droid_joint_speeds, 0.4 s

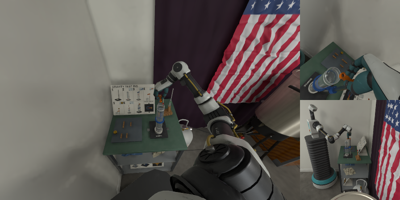R joints 27 56 100 91 -97 -45, 445 -385 359, 2 2 -100, 41 91 2, 9, tips 16 33 124, 23 58 125, 7 56 125, -10 43 56, -22 42 51. Torso joints 449. Base. Head -33 42. Camera 61 -52 799, 62 -41 -67, -55 -84 0

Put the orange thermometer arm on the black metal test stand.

[-0.02, 0.01, 0.03, 0.00, 0.02, 0.01, 1.00, 0.000, 0.000, 0.000, 0.003, 0.002, 0.001, 0.000, 0.000, 0.000, 0.000, 0.000, 0.000, 0.000, 0.000, 0.000, 0.000, 0.000, 0.000, 0.000, 0.00, 0.00]
